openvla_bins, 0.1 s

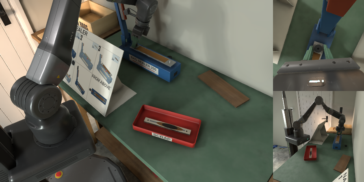R -6 -252 1147, -25 60 76, 33 -69 65, 36. Base. Camera 736, -7 -70 -71

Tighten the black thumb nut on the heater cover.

128 128 128 128 128 128 47 128 128 128
